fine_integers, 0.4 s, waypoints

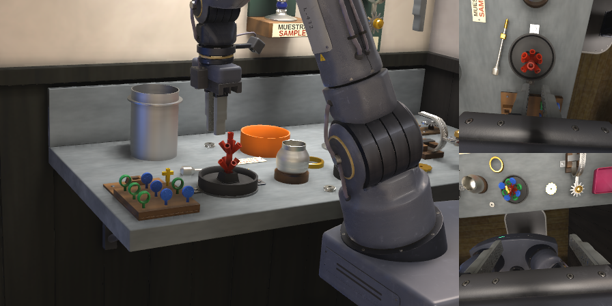R 306 -133 327, 0 0 -100, 0 -100 0, 110. L 419 282 129, -1 -5 -100, -100 -1 1, 20. Base. Camera -792 911 499, 84 -46 -29, -46 -88 6
30628,-13296,32748,31410,1,-27,11000,41858,28168,12858,22016,-21863,484,1963,0,0,0

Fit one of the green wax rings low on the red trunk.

30677,-13259,32735,31400,0,-28,11000,39238,37276,7640,21226,-21081,2169,1963,-3,4,0
